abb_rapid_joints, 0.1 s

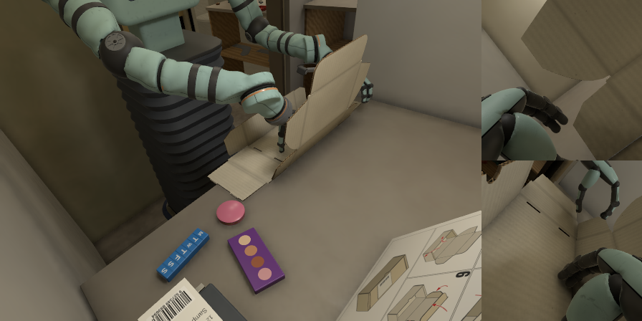R joints 57 9 -57 44 97 -55 -35, 519 41 854, 0 1 -100, 24 97 1, 66, tips 13 -1 104, 18 78 105, 4 78 105. L joints 9 19 -8 89 20 -31 29, 544 256 885, 49 -18 -85, -87 -8 -48, 46, tips 13 -10 104, 17 -69 105, 3 -68 105. Torso joints 357. Base. Camera 895 -400 1286, -63 44 -63, 65 75 -12
T_ROB_R: MoveAbsJ [57.0,9.4,-57.1,43.6,96.7,-54.7,-35.1], vmax, fine, tool0;
T_ROB_R: g_MoveTo 65.9;
T_ROB_R: Set_thumb [13.2,-0.8,104.4];
T_ROB_R: Set_index [18.0,77.7,105.4];
T_ROB_R: Set_middle [3.9,77.7,104.9];
T_ROB_L: MoveAbsJ [9.4,18.9,-8.1,88.5,19.6,-30.8,29.2], vmax, fine, tool0;
T_ROB_L: g_MoveTo 45.8;
T_ROB_L: Set_thumb [12.6,-10.2,104.2];
T_ROB_L: Set_index [17.4,-68.7,105.1];
T_ROB_L: Set_middle [3.2,-68.4,105.1];
Set_torso [356.7];
Set_base [0.0,0.0,0.0];

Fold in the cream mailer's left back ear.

T_ROB_R: MoveAbsJ [57.1,7.7,-56.7,39.8,97.5,-54.8,-37.7], vmax, fine, tool0;
T_ROB_R: g_MoveTo 50.1;
T_ROB_R: Set_thumb [9.2,11.2,104.4];
T_ROB_R: Set_index [17.5,77.3,105.5];
T_ROB_R: Set_middle [2.9,77.7,107.9];
T_ROB_L: MoveAbsJ [9.6,15.2,-7.7,86.8,15.7,-28.9,28.7], vmax, fine, tool0;
T_ROB_L: Set_thumb [12.7,-10.0,104.2];
T_ROB_L: Set_index [17.4,-68.8,105.1];
Set_base [0.1,0.0,0.0];
